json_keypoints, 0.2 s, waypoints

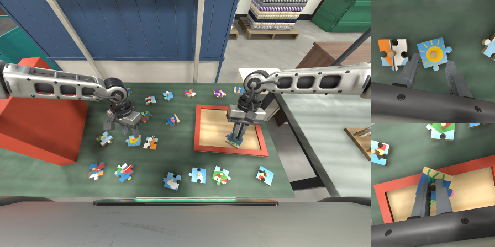R 331 -199 101, -40 6 -91, 12 99 1, 10. L 365 234 64, -19 8 -98, 36 93 1, 44. Base. Head 0 57. Camera 110 0 532, 55 0 -84, 0 -100 0
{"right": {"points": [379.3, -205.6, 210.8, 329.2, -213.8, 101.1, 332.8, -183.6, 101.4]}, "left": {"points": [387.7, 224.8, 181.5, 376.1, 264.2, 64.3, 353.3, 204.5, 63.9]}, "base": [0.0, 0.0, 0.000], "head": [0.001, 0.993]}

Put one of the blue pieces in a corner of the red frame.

{"right": {"points": [381.3, -246.4, 202.3, 337.2, -267.6, 92.2, 332.4, -248.2, 92.2]}, "left": {"points": [387.7, 224.8, 181.2, 376.1, 264.2, 64.0, 353.3, 204.6, 63.6]}, "base": [-0.3, 0.0, 0.000]}
